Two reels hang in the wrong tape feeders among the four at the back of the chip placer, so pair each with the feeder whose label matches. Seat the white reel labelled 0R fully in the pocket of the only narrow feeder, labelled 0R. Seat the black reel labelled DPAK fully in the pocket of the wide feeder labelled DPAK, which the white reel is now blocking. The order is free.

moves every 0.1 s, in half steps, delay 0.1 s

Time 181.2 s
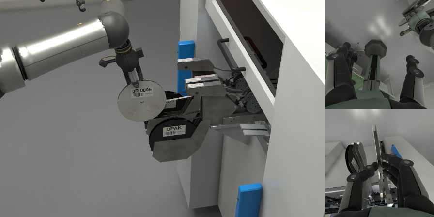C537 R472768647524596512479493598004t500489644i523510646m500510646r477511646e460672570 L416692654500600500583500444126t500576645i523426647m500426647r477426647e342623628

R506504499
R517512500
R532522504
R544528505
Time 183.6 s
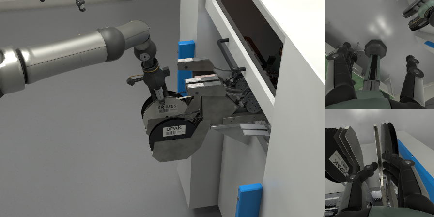C537 R494789650523596512479493598009t500487645i523513647m500513647r477514647e457687576 L416692654500600500583500444126t500576645i523426647m500426647r477426647e342623628

R490474497t500497500i500503499m500504499r500503499
R486462495
R484458491t500498500i500501500m500501500r500501500e505470494
R486462485
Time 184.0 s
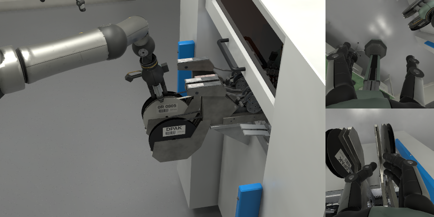C537 R492782649524596512479493598015t500484645i523516646m500517646r477516646e459682573 L417692654500600500583500444126t500576645i523426647m500426647r477426647e342623628

R494472475
R499484462t500499500
R505490451
R508494436
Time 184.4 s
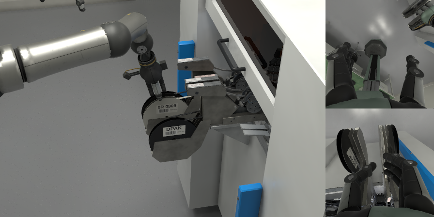C537 R492778641524596512479493598016t500483645i523516646m500517646r477517646e463678565 L416692654500600500583500444126t500576645i523426647m500426647r477426647e342623628

R511496423
R512498418
R510498424
R509500442
